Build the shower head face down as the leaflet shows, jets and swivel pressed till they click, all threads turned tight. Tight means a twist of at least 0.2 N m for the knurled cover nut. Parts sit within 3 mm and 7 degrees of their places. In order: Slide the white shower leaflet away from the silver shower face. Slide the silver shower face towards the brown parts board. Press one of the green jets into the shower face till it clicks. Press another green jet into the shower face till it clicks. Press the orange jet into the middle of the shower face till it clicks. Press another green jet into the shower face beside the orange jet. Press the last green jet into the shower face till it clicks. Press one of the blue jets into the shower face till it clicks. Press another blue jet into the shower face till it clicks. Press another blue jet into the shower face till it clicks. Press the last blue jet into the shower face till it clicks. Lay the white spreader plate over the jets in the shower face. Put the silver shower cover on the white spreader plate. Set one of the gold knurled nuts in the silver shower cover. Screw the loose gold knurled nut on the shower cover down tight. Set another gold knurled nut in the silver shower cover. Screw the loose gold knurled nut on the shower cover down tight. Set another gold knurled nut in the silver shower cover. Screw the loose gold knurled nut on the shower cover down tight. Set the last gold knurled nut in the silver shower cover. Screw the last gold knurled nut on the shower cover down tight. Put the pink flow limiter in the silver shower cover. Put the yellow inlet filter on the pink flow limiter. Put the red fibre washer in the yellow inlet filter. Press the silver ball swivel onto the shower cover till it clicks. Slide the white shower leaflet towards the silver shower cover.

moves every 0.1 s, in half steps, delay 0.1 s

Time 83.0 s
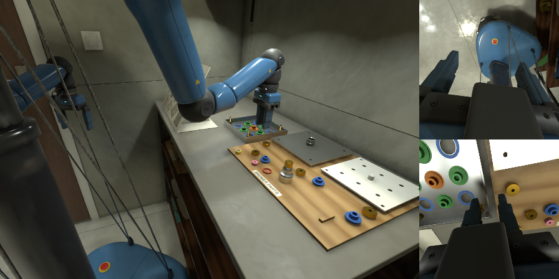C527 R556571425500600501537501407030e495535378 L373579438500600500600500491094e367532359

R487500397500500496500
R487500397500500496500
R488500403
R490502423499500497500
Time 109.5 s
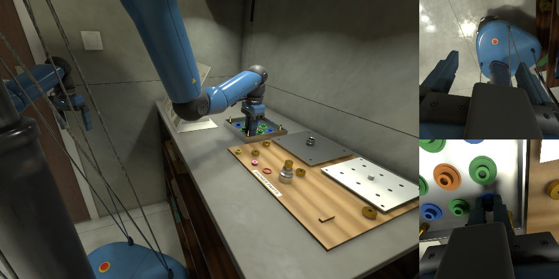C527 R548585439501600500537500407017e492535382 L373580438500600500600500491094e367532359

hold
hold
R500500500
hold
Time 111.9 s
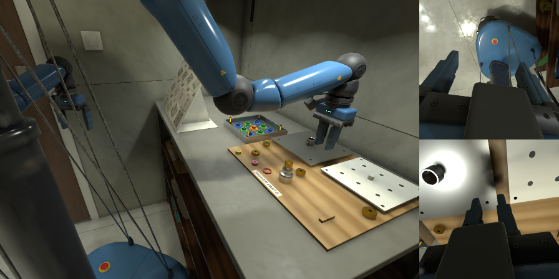C527 R597571386499600501538501408027e519526371 L373579438500600500600500491094e367532359

R568498425
R567498427
R564498432
R550498447
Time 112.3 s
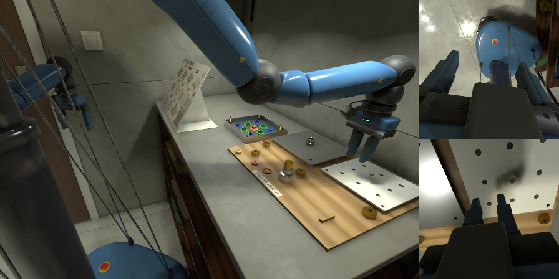C527 R614571368499600501538501408027e534514363 L373579438500600500600500491094e367532359

R534498465
R518498483
R505498496
hold
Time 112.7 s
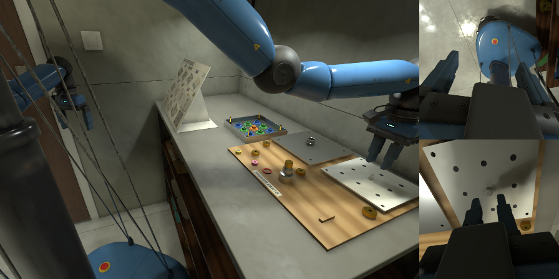C527 R619570363500600500538501407027e539510361 L373579438500600500600500491094e367532359

hold
hold
hold
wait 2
R499516502
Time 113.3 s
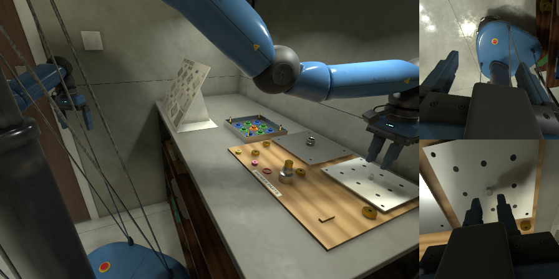C527 R619570363500600500538500407027e539510361 L373579438500600500600500491094e367532359

R500534500
R500544500
R500544500
R500536500
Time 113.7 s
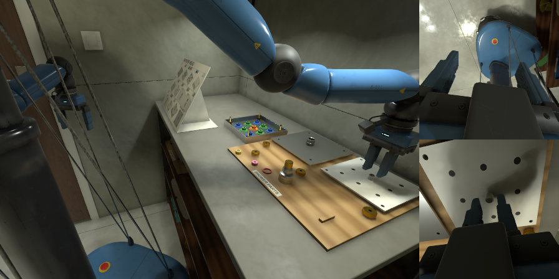C527 R618578363500600500538500407027e539509361 L373579438500600500600500491094e367532359

R500522500
R500510500
hold
hold
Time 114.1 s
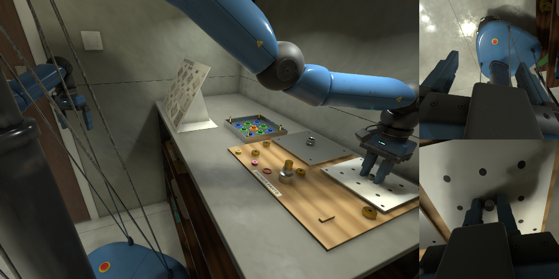C527 R619583363500600500538500407027e540508361 L373579438500600500600500491094e367532359

hold
hold
R499500502500500500473
hold
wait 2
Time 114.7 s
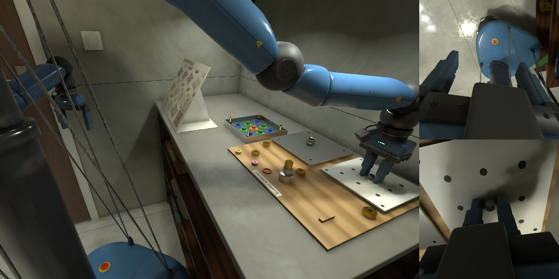C527 R619583364500600500538500407027e540508361 L373579438500600500600500491094e367532359

hold
hold
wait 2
R501492498
R499478497
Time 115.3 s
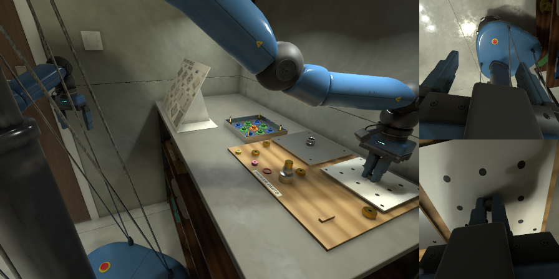C527 R618582364500600500538500407013e540508361 L373579438500600500600500491094e367532359

R498462499
R499452502
R489456517
R469472542
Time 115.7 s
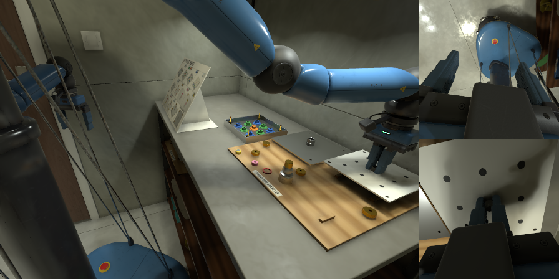C527 R618574364500600500538500407013e539510361 L373579438500600500600500491094e367532359

R453488567
R443494583
R437498588
R436498590
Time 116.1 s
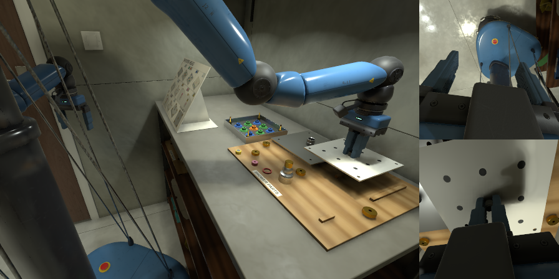C527 R607571379500600500538500407013e530518367 L373579438500600500600500491094e367532359

R436498590
R439500589
R439500589500502500500
R437500588
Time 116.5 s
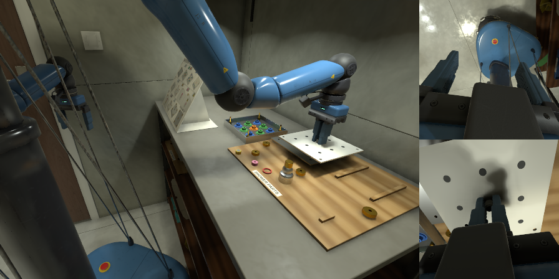C527 R594572399500600500538500407013e519525374 L373579438500600500600500491094e367532359

R436500590
R438498591
R437498588
R437498588
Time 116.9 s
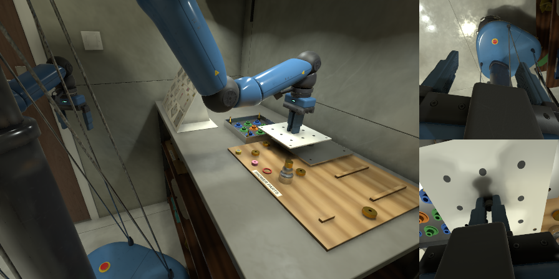C527 R579572420501600500537499407013e511528381 L373579438500600500600500491094e367532359

R437500588
R439500589
R439498589
R438498587
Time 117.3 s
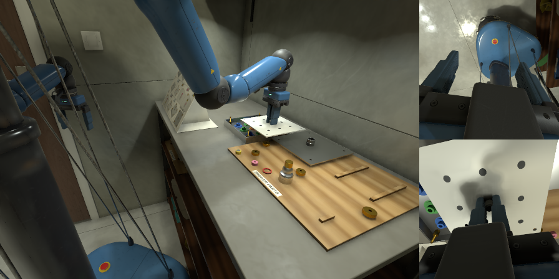C527 R566572440500600500537499407013e506528388 L373579438500600500600500491094e367532359

R448500576
R462502556
R477502533
R490500512
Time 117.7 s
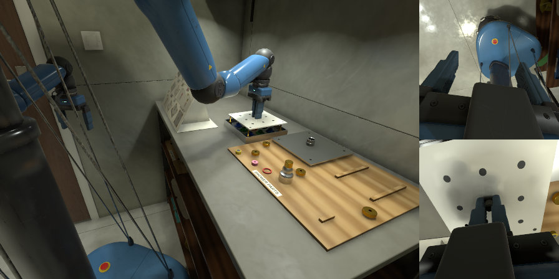C527 R555572454500600500537499407013e503526395 L373579438500600500600500491094e367532359

hold
hold
hold
hold
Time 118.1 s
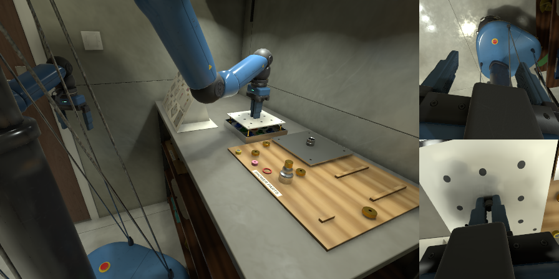C527 R555572455500600500537500407013e503526396 L373579438500600500600500491094e367532359

R501500498
R501504498
R501508498
R501508498
R500508500
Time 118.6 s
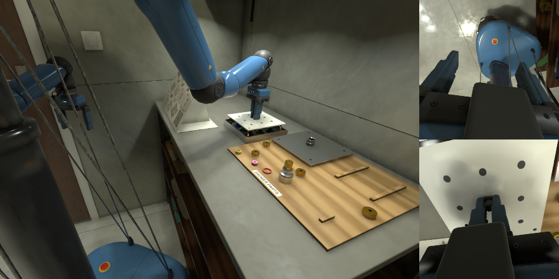C527 R555574455500600500537500407013e503526395 L373579438500600500600500491094e367532359

R500510500
R500510500
R500510500
R500510500
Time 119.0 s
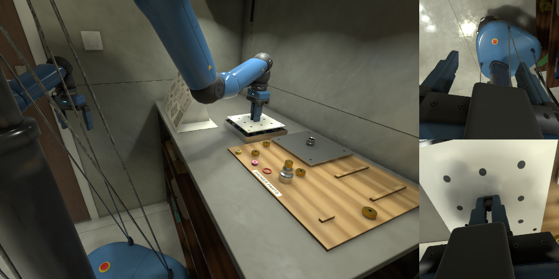C527 R555577455500600500537500407013e502526395 L373579438500600500600500491094e367532359

R500510500502502501500
R500510500
R498508499
R498508499
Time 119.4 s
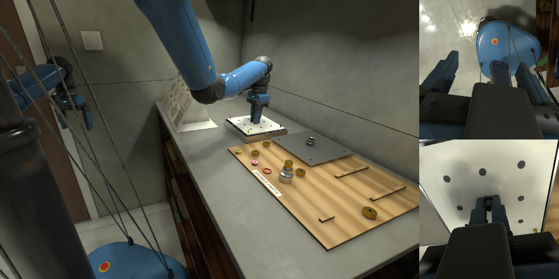C527 R555579455500600501536501407013e502527395 L373579438500600500600500491094e367532359

R500510500
R500508500
hold
hold
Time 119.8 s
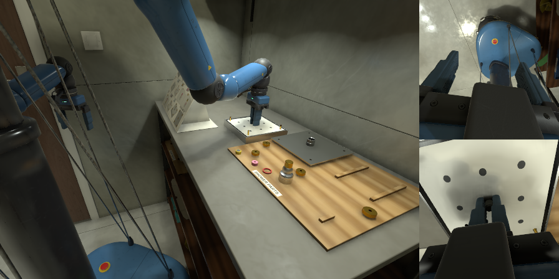C527 R555581455500600500536500407013e502527395 L373579438500600500600500491094e367532359

R500502500500500500512
hold
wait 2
R500500500
hold
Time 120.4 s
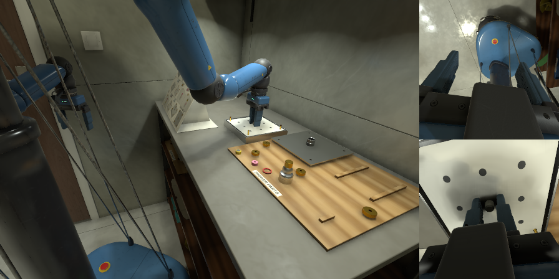C527 R555581455500600500536500407025e502527395 L373579438500600500600500491094e367532359

R500492500
R500480500
R500468500
R500458500
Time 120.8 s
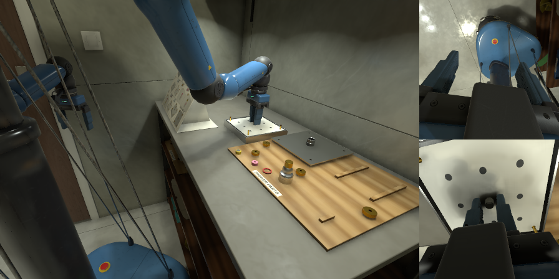C527 R555578455500600500536500407025e502527395 L373579438500600500600500491094e367532359

R512460489500494500516
R536470466499486502500
R556482445499478502500
R569492435500474500500
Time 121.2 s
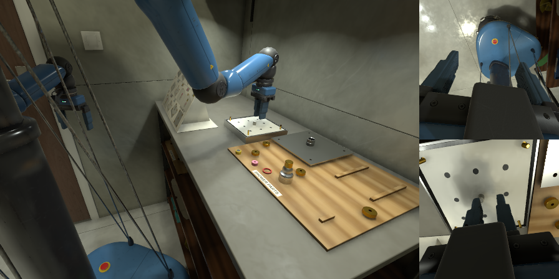C527 R560570450499600500543500410025e505526394 L373579438500600500600500491094e367532359

R575500429500472500500
R576502428498470499500
R575500426498470499500
R574500428501470498500
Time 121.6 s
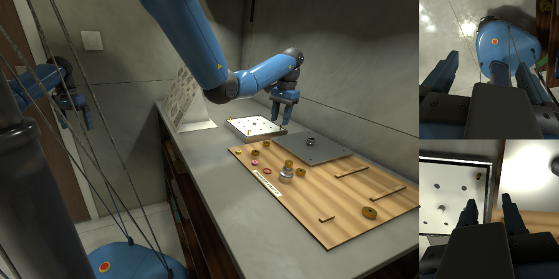C527 R577570434499600500562500422041e512525390 L373579438500600500600500491094e367532359

R575500429501470498500
R574500428498470499500
R565500437498474499500
R548500454500482500500
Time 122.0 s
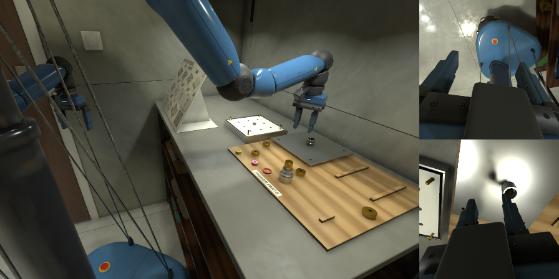C527 R595571417499600500579500439041e523520384 L373579438500600500600500491094e367532359

R529498473500488500500
R512498489
hold
hold
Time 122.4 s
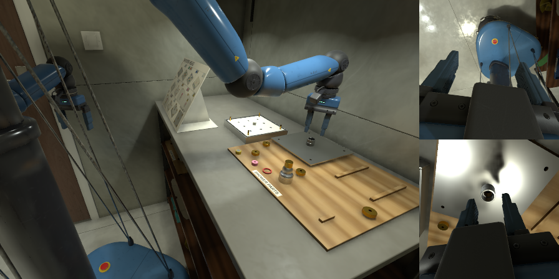C527 R599571413499600500583501444041e526518382 L373579438500600500600500491094e367532359

hold
R497514501
R497530501
R497542501
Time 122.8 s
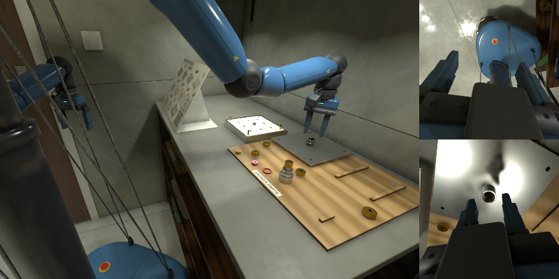C527 R598573413499600500583500444041e525518382 L373579438500600500600500491094e367532359

R497544501
R497534501
R499522502
R500510500
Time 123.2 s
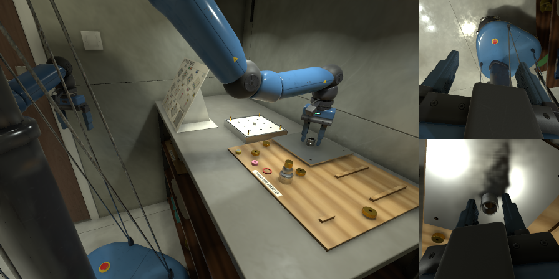C527 R598581414499600500583500444041e525519382 L373579438500600500600500491094e367532359

hold
hold
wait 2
R500500500501500498460
hold
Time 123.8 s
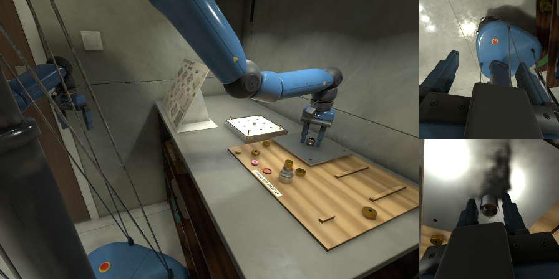C527 R598582414500600500583500444041e525519382 L373579438500600500600500491094e367532359

R500500500500500500500
R500498500
hold
hold
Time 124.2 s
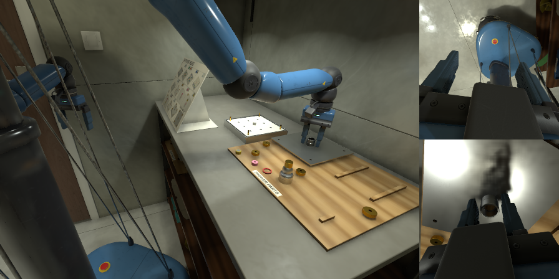C527 R598582414500600500583500444031e525519382 L373579438500600500600500491094e367532359

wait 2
R500496500
R500480500
R500460500
R500442500
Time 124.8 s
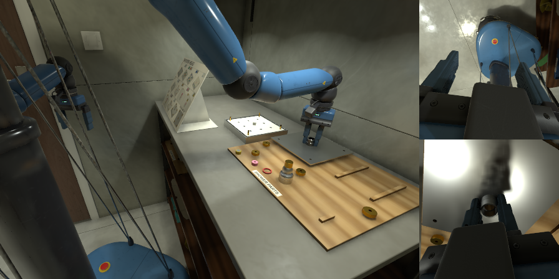C527 R598579414500600500583500444028e524519382 L373579438500600500600500491094e367532359

R495434504
R474448522
R452470546
R435486563
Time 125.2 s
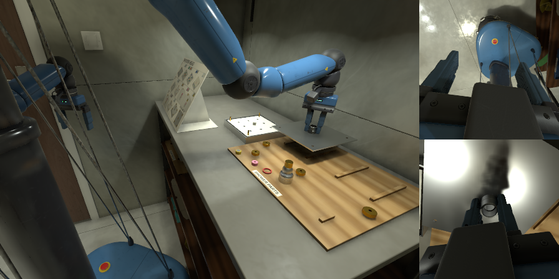C527 R594568417500600500582500443028e521521384 L373579438500600500600500491094e367532359

R426492572
R423496574500502500500
R421498573
R422498571
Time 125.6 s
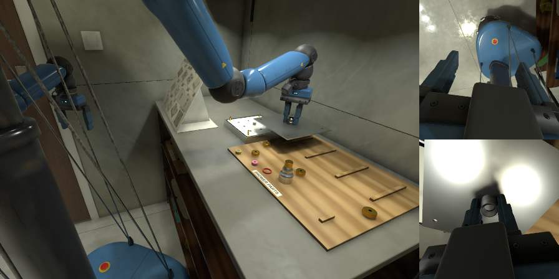C527 R580567431500600500582500443028e514524388 L373579438500600500600500491094e367532359

R424498572
R424500572
R428508566
R447516550
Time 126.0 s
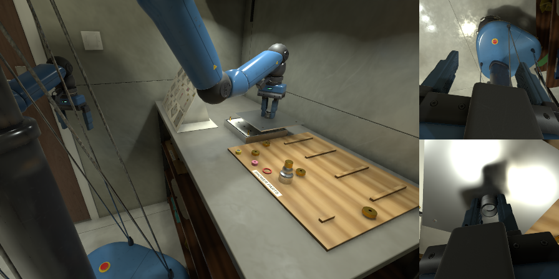C527 R563568447500600500582500443028e506526393 L373579438500600500600500491094e367532359

R465518533
R483510515
hold
hold
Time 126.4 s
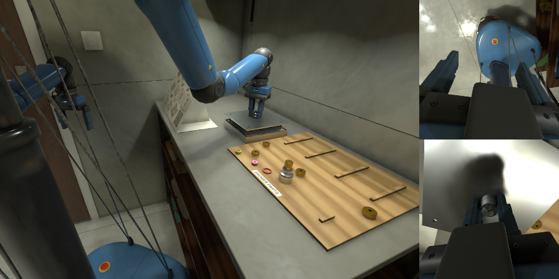C527 R554572455500600500582500443028e503526396 L373579438500600500600500491094e367532359

hold
hold
hold
hold
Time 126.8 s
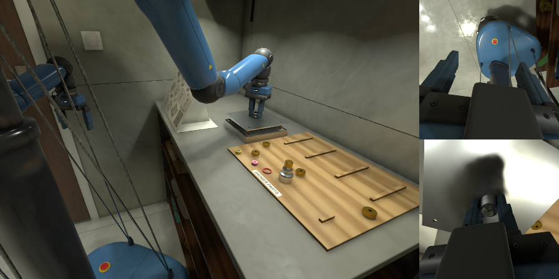C527 R555572455500600500582500443028e503526396 L373579438500600500600500491094e367532359

R498494499
hold
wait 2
R501498498
R501504498500502500500
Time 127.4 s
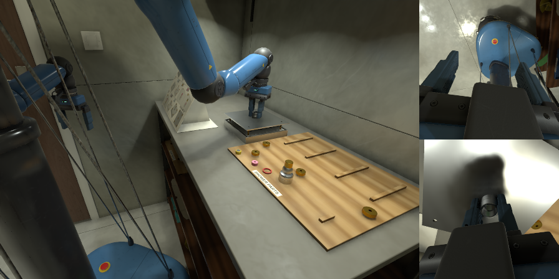C527 R555571455500600500582500443028e503526396 L373579438500600500600500491094e367532359

R501508498
R498508499
R498506499
R498506499
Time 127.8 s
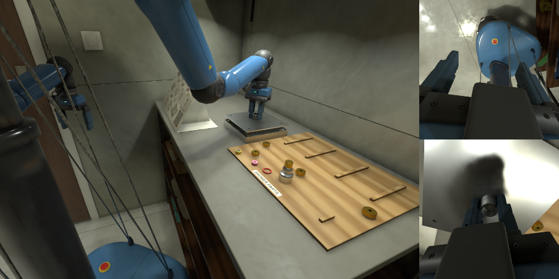C527 R555574455500600500581500442028e503526395 L373579438500600500600500491094e367532359

R498506499
R498508499
R500508500
R500508500
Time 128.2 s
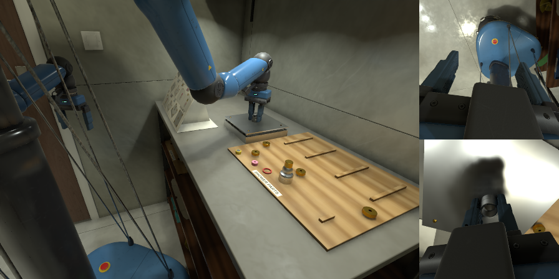C527 R555576455500600500581500442028e502527395 L373579438500600500600500491094e367532359

R500506500
R498504499
R498500499
R498498499
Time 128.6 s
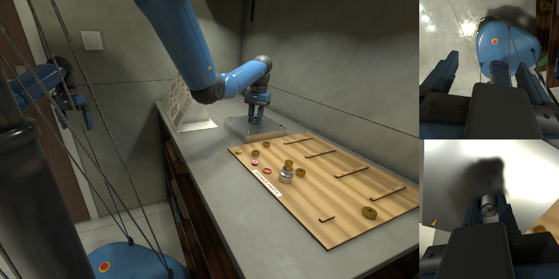C527 R555578455500600500581500442028e502527395 L373579438500600500600500491094e367532359

hold
hold
R498500499500500500511
hold
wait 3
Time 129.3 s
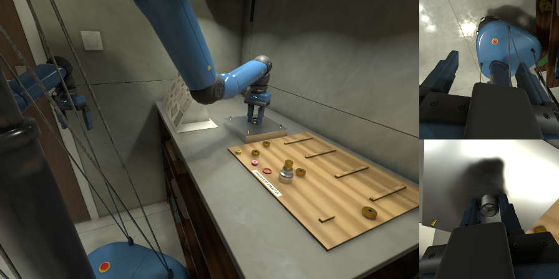C527 R555578455500600500581500442039e502527395 L373579438500600500600500491094e367532359

hold
R500494500
R500480500
R502464501
R502452501
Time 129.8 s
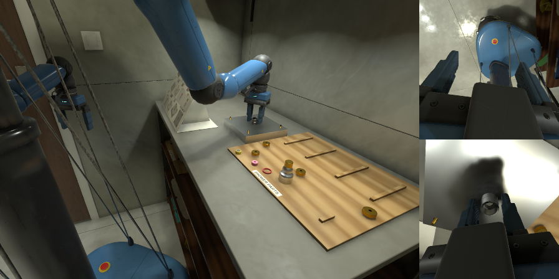C527 R554575455500600500581500442039e502526395 L373579438500600500600500491094e367532359

R501456484500506500500
R504480448500520500500
R507500417499534502500
R509506399499542502500
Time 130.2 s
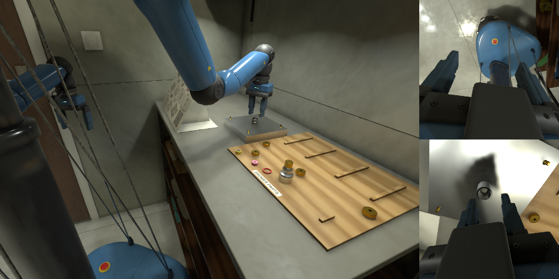C527 R555569450500600500577500437039e502528393 L373579438500600500600500491094e367532359

R510506393500546500500
R510506393498546499500
R509506407498540499500
R507506429500530500500
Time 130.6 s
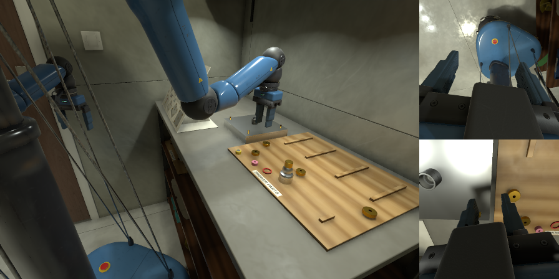C527 R557570427500600500551500414039e497534380 L373579438500600500600500491094e367532359

R503504454500520500500
R501500479
hold
R502500501
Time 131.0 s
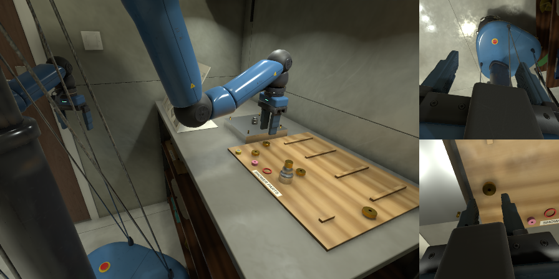C527 R558571416500600501537501407039e494536374 L373579438500600500600500491094e367532359

hold
R500506500
R500524500
R500542500
